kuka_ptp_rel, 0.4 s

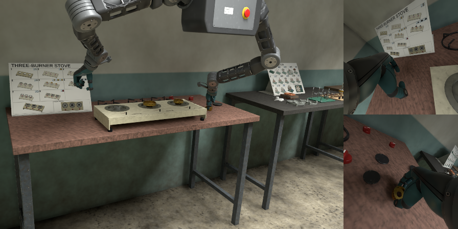R joints -11 41 -27 94 -9 -62 92, 390 -400 28, 0 0 -100, 66 -75 0, 40, tips 15 20 124, 24 74 125, 6 75 125, -10 40 63. L joints 28 70 -62 107 21 -53 82, 485 398 177, 0 -1 -100, -92 -39 0, 18, tips 17 -24 106, 17 -71 107, 6 -43 74, -10 -40 66. Torso joints 587. Base. Camera -907 965 490, 74 -61 -27, -62 -78 6

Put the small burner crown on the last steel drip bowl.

R: PTP_REL {A1 -2.93, A2 6.78, A3 3.49, A4 12.75, A5 5.93, A6 -7.95, A7 -1.11}
R: GRIP(24.9)
R: SET_thumb({thumb_x 0.8, thumb_y 1.0, thumb_z -0.8})
R: SET_ring({ring_x 0.0, ring_y 0.0, ring_z -2.6})
L: PTP_REL {A1 0.04, A2 0.11, A3 0.03, A4 0.12, A5 0.10, A6 -0.05, A7 -0.04}
L: GRIP(18.6)
SET_torso({t1 -0.9})
